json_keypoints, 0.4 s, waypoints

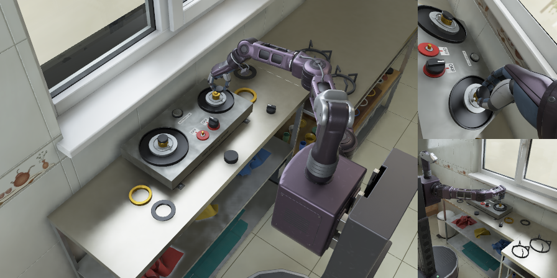R 598 -352 144, -1 1 -100, 84 54 0, 24, tips 12 20 104, 20 58 105, 5 57 105, -9 35 47, -18 35 42. Base. Camera -135 659 1232, 41 -53 -74, -79 -61 0
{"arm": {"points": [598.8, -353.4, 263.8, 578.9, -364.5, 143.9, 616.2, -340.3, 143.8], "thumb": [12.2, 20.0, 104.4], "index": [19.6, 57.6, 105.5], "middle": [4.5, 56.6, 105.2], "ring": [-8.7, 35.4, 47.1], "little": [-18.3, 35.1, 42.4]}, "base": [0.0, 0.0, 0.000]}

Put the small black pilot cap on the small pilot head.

{"arm": {"points": [618.0, -357.2, 245.6, 604.6, -364.7, 125.6, 630.6, -349.8, 125.5], "thumb": [12.0, 32.0, 101.4], "index": [18.8, 51.4, 104.2], "middle": [5.5, 50.6, 103.2], "ring": [-8.7, 36.4, 47.0], "little": [-17.7, 34.2, 43.0]}, "base": [0.0, 0.4, 0.000]}
